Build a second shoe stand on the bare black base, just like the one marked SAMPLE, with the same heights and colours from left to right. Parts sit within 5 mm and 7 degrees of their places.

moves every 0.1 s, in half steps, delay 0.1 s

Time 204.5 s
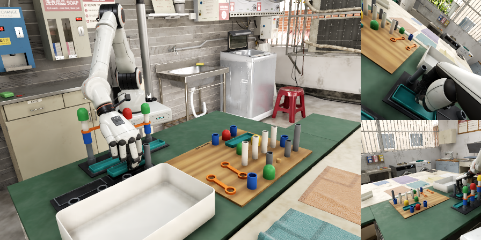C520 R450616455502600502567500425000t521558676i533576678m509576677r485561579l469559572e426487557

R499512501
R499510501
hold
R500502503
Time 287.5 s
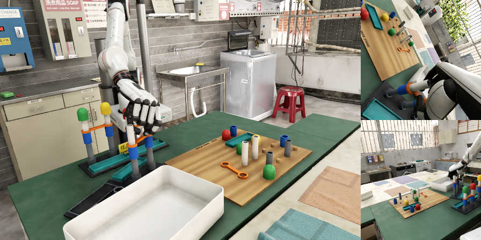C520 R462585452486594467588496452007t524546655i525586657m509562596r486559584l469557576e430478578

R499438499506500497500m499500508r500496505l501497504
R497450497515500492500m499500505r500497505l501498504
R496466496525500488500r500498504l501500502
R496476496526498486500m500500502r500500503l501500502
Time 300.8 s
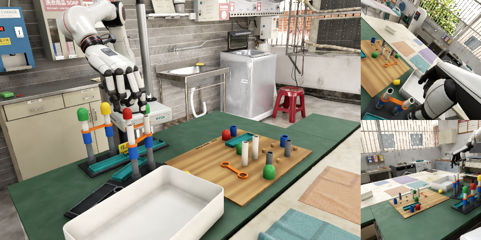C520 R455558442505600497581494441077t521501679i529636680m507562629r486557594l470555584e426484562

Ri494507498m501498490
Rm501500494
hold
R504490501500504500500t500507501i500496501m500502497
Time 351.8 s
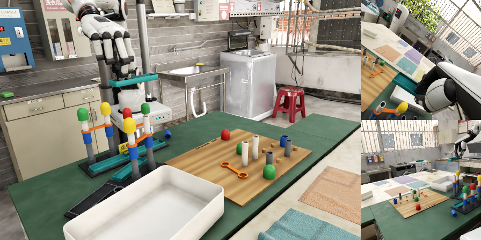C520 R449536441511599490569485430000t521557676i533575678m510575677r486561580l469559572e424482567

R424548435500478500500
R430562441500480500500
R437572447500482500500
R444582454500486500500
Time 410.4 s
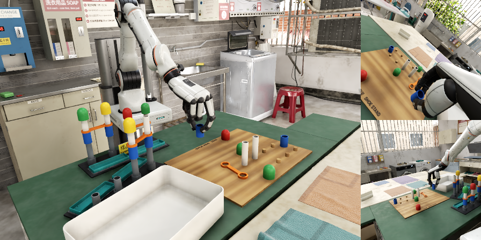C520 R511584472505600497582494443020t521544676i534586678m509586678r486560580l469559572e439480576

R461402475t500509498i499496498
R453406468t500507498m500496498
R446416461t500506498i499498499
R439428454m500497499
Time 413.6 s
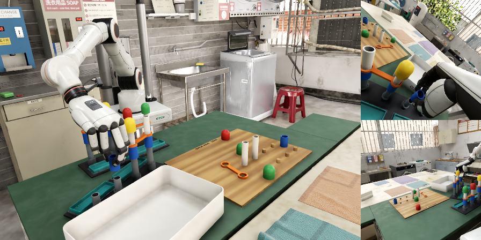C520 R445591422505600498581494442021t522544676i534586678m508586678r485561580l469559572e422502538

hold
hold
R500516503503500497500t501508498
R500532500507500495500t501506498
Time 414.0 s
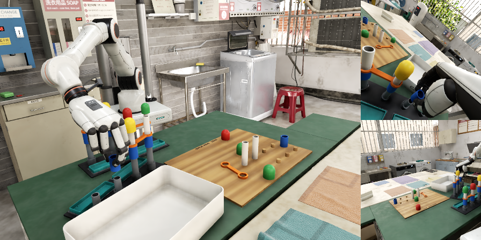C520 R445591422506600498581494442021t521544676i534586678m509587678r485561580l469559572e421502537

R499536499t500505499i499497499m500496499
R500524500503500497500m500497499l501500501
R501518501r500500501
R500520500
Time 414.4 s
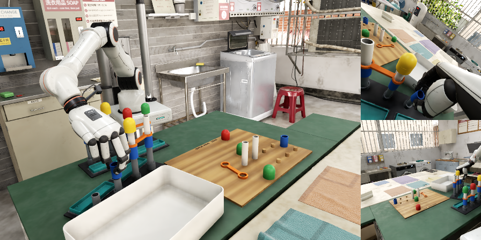C520 R445598422508600502581494442022t521543677i534586678m509586678r485561580l469559573e421506534

R500526503t500505499i500498499
R500526503m500498499r500499501l501499501
R500516503
Rt500506498l501499501
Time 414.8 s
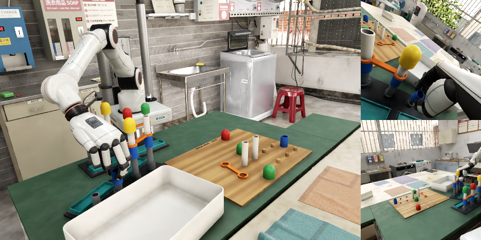C520 R445603421509600502581494442022t521543677i534586678m509586678r486560582l469559574e420507533

R500502503t501508498i499497499m500497499
Rt501509498i499496499r500501499l500501499
Rt500507498i499497499
R500500503t500502500i500499500m500499500r500500499l501500500
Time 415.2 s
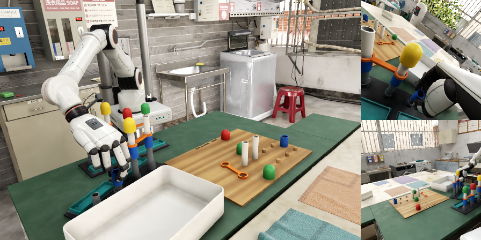C520 R445603421509600502581494442022t521543676i534586678m509587678r486560581l469559573e420507533

Rt500499500i500501500m500501500r500499501l501499501
R500498503t500498500i500502500m500502500
R500492503t500498500i500502500m500502500
R500464503t500498500i500503500m500503500
R502432504t500495500i500507500m500507500r500500501l500499502
R506406505t500489500i500512500m500512500r500499503l501497504
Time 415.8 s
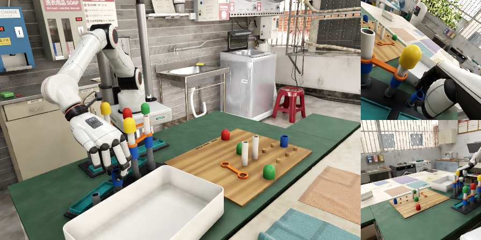C520 R445601421508600502581494442027t521541676i534589678m509589678r486559582l469558574e421507534

R512396508t500488500i500513500m500513500l501497504
R520392513t500493500r500496505l501498504
R529396516r500497505
R542402522r500498504l501500503
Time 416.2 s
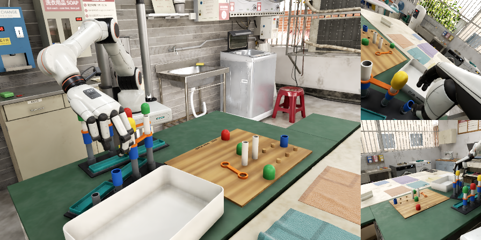C520 R448577423508600501581494442054t521529676i534604678m509604678r486556588l470554579e423499541

R554410527r500500503
R567420534500502500500l500500502
R575432539r500501502l500500502
R585446546500502500500l500501502
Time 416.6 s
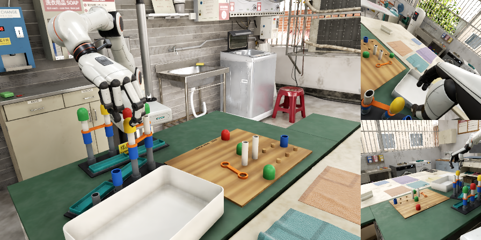C520 R461558428508600501580494441054t521529676i534604678m509604678r486556591l470554582e428492548

R593458547500502500500r500501502
R597472548499502501500l500501501
R597482548
R598492550500502500500
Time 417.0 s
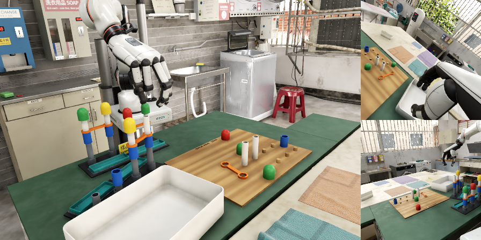C520 R481551438507600500579495439054t521529676i534604678m509604678r486557594l470555584e434487558

R598498550
R598504550499502499500
R597510548497502500500
R597516548497504500500
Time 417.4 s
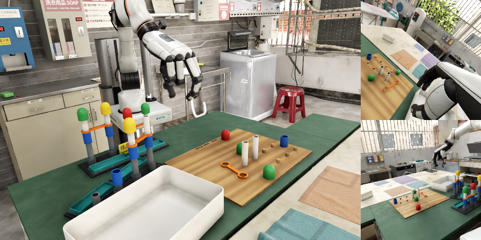C520 R503551448506600500578495438054t521529676i534604678m509604678r486557594l470555584e440484564

R598518550
R595520547499502499500
R594524546499502499500
R594528548499502499500
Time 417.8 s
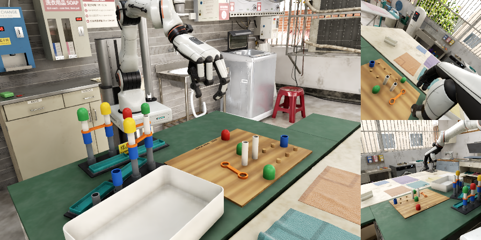C520 R524556457505600499577495436054t521529676i534604678m509604678r486557594l470555584e446484568

R594530548499502499500
R591530546499502499500
R592532544499502499500
R592534544499504499500
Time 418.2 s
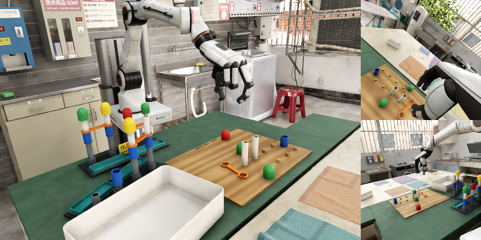C520 R545563467505600498576495435054t521529676i534604678m509604678r486557594l470555584e453485568

R593536547
R591536546499502499500
R590540544497502500500
R588542543
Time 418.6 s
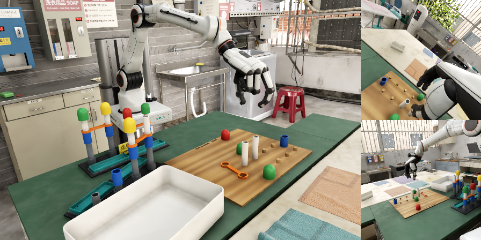C520 R565571476504600498574496433054t521529676i534604678m509604678r486557594l470555584e463490568

R587546544499502499500
R582552540
R581558539
R574568535
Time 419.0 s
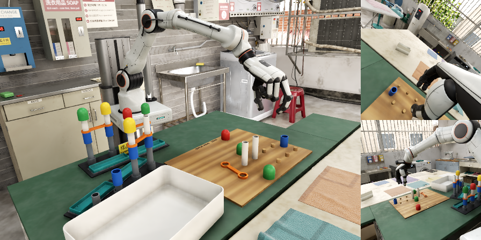C520 R585582485503600497573496432054t521529676i534604678m509604678r486557594l470555584e475497567

R562574530499502499500
R546578524
R532578516
R514564508
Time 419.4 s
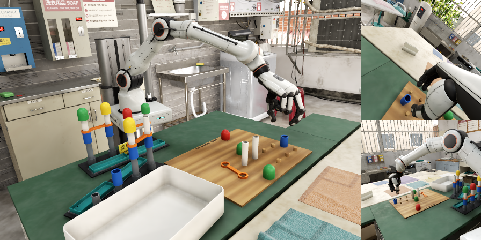C520 R598599491503600497573496432054t521529676i534604678m509605678r486557594l470555584e485506565

R503546503
R497522500
R496508499
hold
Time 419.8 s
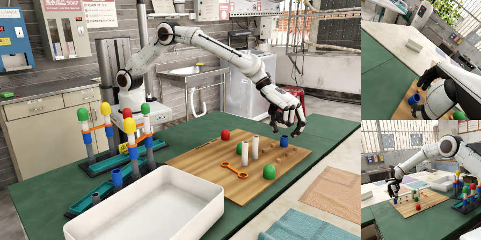C520 R599608492503600497573495432054t521529676i534604678m509605678r486557594l470555584e487508565

hold
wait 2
R496496499
hold
hold
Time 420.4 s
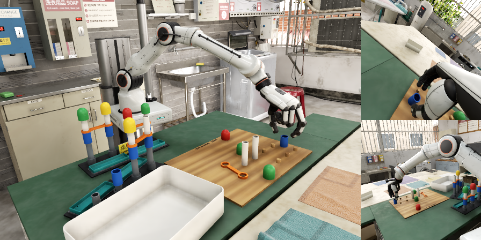C520 R599608492504600496573495432054t521529676i534604678m509605678r486557594l470555584e486508565

hold
R496514499t500505500i500495500m500494500
R496530499t500511500i500490500m500489500
R494534500t500511500i500489500m500488500
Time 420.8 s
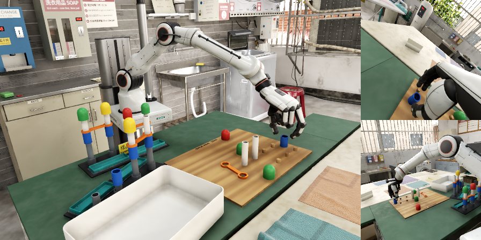C520 R599611491503600496573495432043t521534677i534599678m509598678r486557594l470555584e487509564

R497524500t500510500i500488500m500489500
R497512500t500504500i500495500m500495500
Rt500503500i500495500m500496500
Rt500503500i500498500
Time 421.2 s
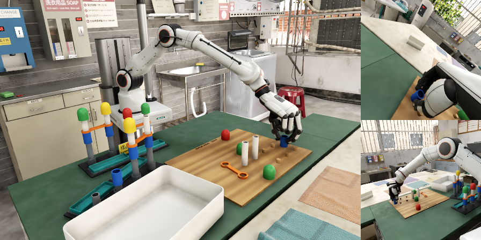C520 R599615491503600496573495432025t521542677i534589678m509589678r486557594l470555584e488510564

Rt501504499m500497499
Rt502515496i499494498m500493497r500501497l501501497
Rt502522493i498489497m500489495r500500496l501501496
Rt501518494i498491497m500491496r500500496
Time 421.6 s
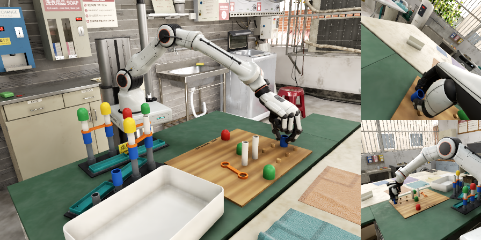C520 R599615491503600496573495432020t522545676i534587678m509587678r486557591l470556582e488510564

R497492500t501516495i498491497m500490496r500500496l501501496
R494468500t500514496m499491497r499500496
R491440498500502500500i499492498r499500496l500501497
R473416488500504500500t500514496m500493497r500501496l500501497
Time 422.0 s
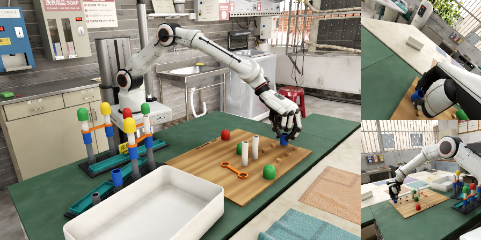C520 R598609491504600496572495431020t522545676i533586678m508586678r486557586l470557577e486508565

R455408478500504500500t500513496i499493498r500501496l500501497
R435416465500506500500t500512497i499494498m500494498r500501496l500501497
R422434458501510501500t500511497l500501497
R409450452501512501500i499495498r500502498
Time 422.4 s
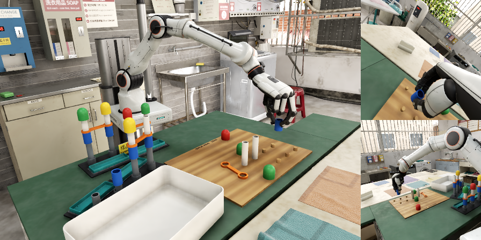C520 R586592484504600496569494427020t522545676i534586678m509586678r486558581l469559573e476498566

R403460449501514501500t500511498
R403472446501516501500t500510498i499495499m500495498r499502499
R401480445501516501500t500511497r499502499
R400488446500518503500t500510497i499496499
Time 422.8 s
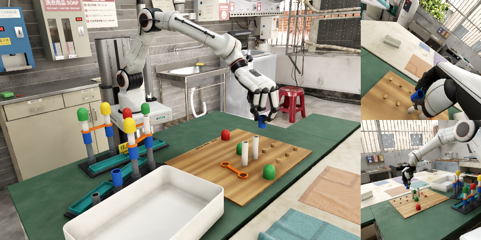C520 R565585473504600496560494420021t522544677i534586678m509586678r486560580l469559572e465491566

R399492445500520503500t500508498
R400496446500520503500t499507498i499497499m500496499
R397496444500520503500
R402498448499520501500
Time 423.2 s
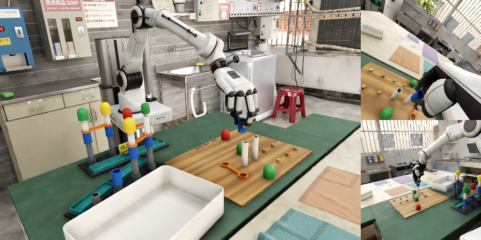C520 R544584462503600496548495412021t521544676i533587678m509587678r486561580l469559572e458488566

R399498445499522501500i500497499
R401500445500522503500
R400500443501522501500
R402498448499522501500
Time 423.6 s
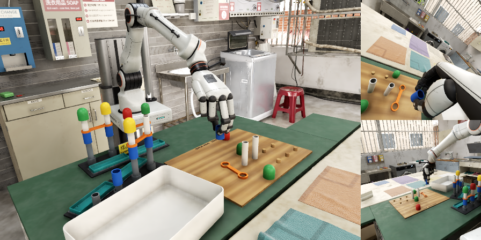C520 R522584450503600496533496406021t520544676i534587678m509587678r486561580l469559572e452487564

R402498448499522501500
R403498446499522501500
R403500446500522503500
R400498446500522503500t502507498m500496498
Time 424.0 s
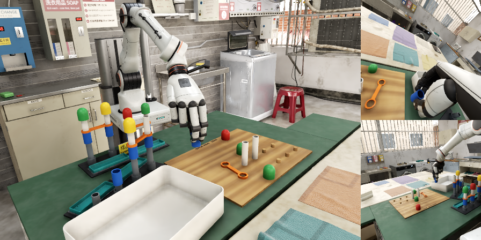C520 R501584438502600496517496402021t520544676i534587678m509587678r486561580l469559572e447487561

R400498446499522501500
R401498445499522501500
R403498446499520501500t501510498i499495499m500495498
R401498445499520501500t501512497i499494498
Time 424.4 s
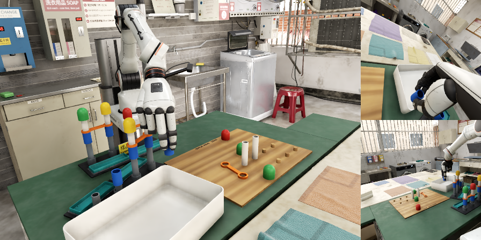C520 R479584426501600496501496400021t522544676i534587678m509586678r486561580l469559572e442489556

R404498447497518503500m499494498
R402500448497518503500
R403498449499518501500t500511498i499495499m500495498
R403498446499516501500
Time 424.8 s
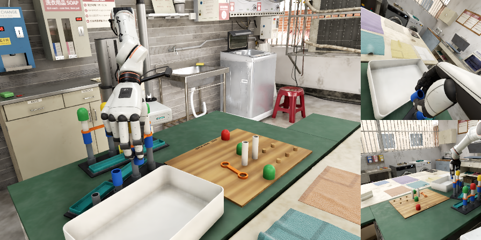C520 R458585415500600496487496401020t521544676i534586678m509586678r486561580l469559572e438493549

R404500447499514501500t500510498
R412508451499512501500t501508498i499496499m500496499
R423516459499508501500t500506498i499497499m500497499
R446524473497506503500t500504499i499498499m500498499r500500501l501500501
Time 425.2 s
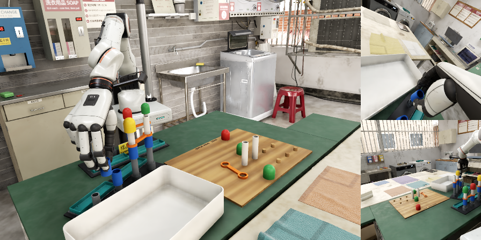C520 R439587404500600497479497402021t521544677i534587678m509586678r486561580l469559572e433499541

R467528483t500503499i500499499r500499502l501499502
R490518493r500499503l501498503
Rt501506499i500497500
Rt501509498i499496499m499496498l501500500
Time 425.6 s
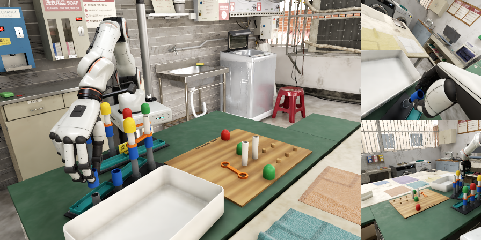C520 R434591402499600496477496403022t521544677i534587678m509587678r486560583l469557575e432501539

Rt501511497i499495499m499495498r500501498l500501499
Rt501509498r500501497l500501498
Rt501508498i499496499m500496499l500501498
R502498504t500507498
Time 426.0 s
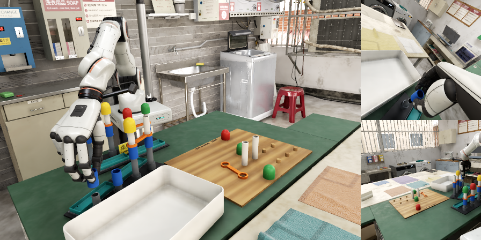C520 R434591402499600495477495403021t521544676i534587678m508586678r486561581l469559573e432501539

R504498504m500497499r499501499
Rt500506499i499497499
hold
hold
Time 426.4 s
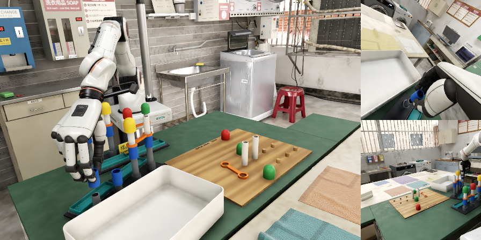C520 R435591402499600495477495403021t521544677i533587678m508586678r485561580l469559573e432501539

R497516503501500499500t500506498i500497499
R496532502503500497500t500505498i500498499m500498499r500499501l501500501
R496536502503500497500t500504499r500499502l501499502
R497524503t500506499i499497499m500497499
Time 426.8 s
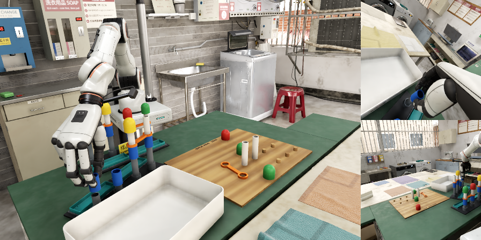C520 R434597402500600497477497403022t521544676i534587678m508586678r485560581l469559574e432503537

R499518504t501510498i499495499m500495498
R500520503t501513497i499494499m500494498r500501499l500501499
R500524500t501511497m500495498r500501498
R500528500t501510497i499495498r500501498l500501498
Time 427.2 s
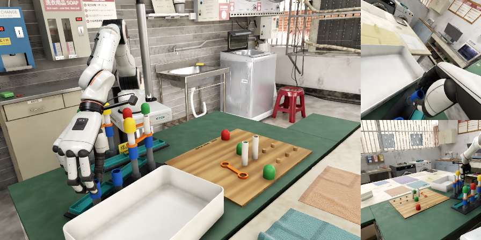C520 R434602402500600497477497403021t521545676i534587678m508586678r485561581l469559574e432504536

R500518503t500508498i499496499m500496499
Rt500506499i499497499m500497499r500500499
Rt500508498i499496499m500496499
R500502503t500507498
Rt500505499i500497499m500497499
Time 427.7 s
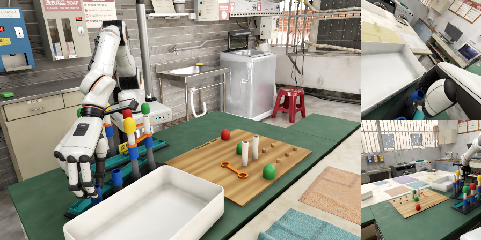C520 R434604402500600497477497403021t521544676i534587678m509586678r486561580l468559572e432504535

Rt500502500i500499500m500499500
R500500503t500499500i500501500m500501500
R500498503t500499500i500502500m500502500
R500492503t500498500i500502500m500502500
R502464504t500498500i500503500m500503500
R510436509t500495500i500506500m500507500r500499502l500499502
R541432524500496500500t500490500i500511500m500512500r500498506
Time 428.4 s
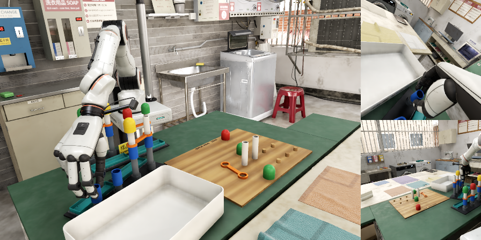C520 R435599402500600497477497403028t521541677i534591678m509590678r486561580l468559572e432502538

R571452538500490500500t501488500i500513500m500513500r500498505l501497507
R593472547500488500500r500498509l502496506
R597486551500486500500i500504500l501498507
R598496552501484501500t500499500r500499506l501500505
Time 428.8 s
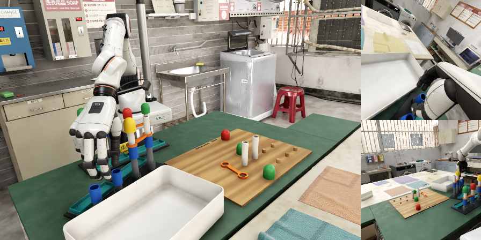C520 R450590410501600496484496401054t521529677i534604678m509604678r486558589l469555580e437495546

R597496551501482499500r500500503l501500503
R597498551501480499500r500500502l501500502
R596498553501480499500
R596498550501478499500
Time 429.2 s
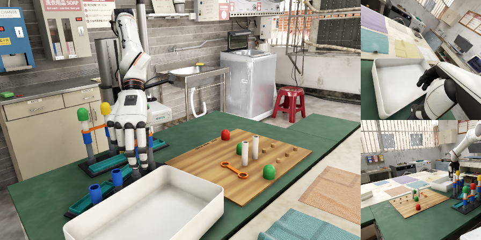C520 R472590421500600496498496400055t521528677i534604678m509604678r486557593l470555584e442491552

R597498551501478499500
R597500551500478500500
R597498551499478499500
R597498551501478499500
